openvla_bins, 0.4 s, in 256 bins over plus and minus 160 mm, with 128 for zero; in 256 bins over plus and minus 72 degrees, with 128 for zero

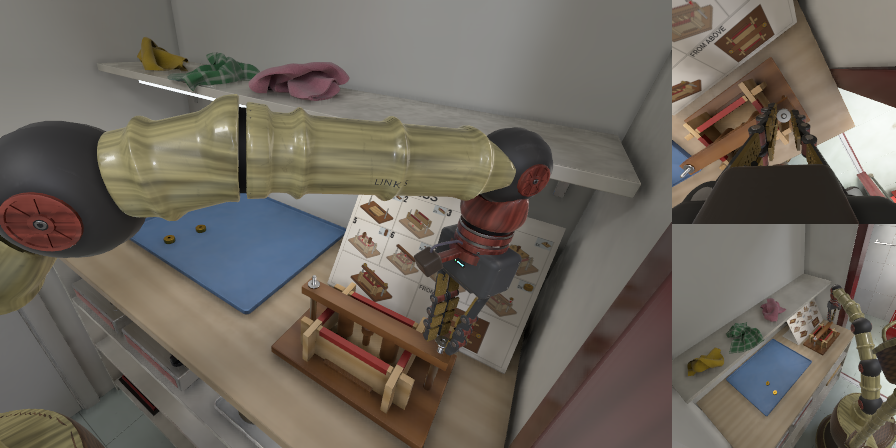R 171 172 494, -7 85 52, 44 49 -75, 21. Base. Camera 554, 6 -85 -52

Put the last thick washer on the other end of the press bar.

127 131 130 128 128 128 0 128 128 128
